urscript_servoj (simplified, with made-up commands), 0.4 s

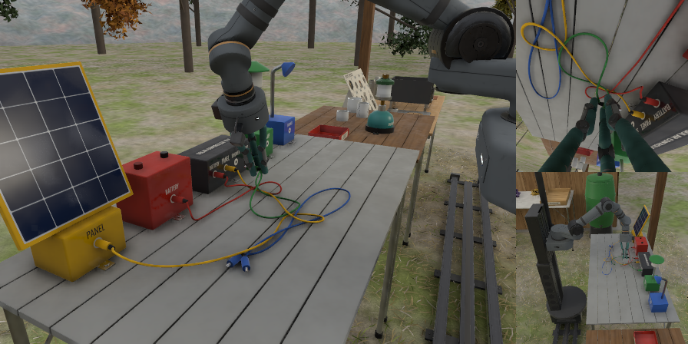R joints 27 -44 52 92 -46 56 57, 594 -73 877, 0 -40 -91, 51 78 -35, 16. Torso joints 790. Base. Camera 217 682 1195, 42 -83 -36, -89 -45 0
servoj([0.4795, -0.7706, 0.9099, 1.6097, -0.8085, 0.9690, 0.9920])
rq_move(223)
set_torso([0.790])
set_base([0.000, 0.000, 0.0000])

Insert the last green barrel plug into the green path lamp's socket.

servoj([0.4793, -0.7685, 0.9111, 1.6076, -0.8068, 0.9690, 0.9882])
rq_move(255)
set_base([-0.001, -0.059, 0.0001])
